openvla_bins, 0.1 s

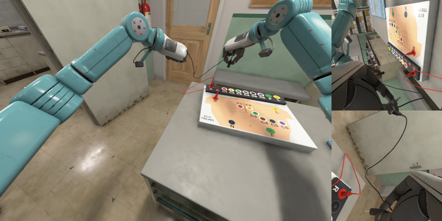R 302 -230 516, 33 33 89, -78 -43 45, 0, tips 17 36 124, 17 58 125, 7 45 63. L 60 -217 478, 27 -12 95, -94 -23 24, 1, tips 15 -35 124, 16 -57 126, 7 -45 62. Base. Head 0 43. Camera 389, 0 -73 -68

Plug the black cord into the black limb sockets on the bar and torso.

128 134 137 128 128 128 1 128 128 128 128 128 128 128 128 128 135 134 135 128 128 128 0 128 128 128 128 128 128 128 128 128 128 128 128 128 128
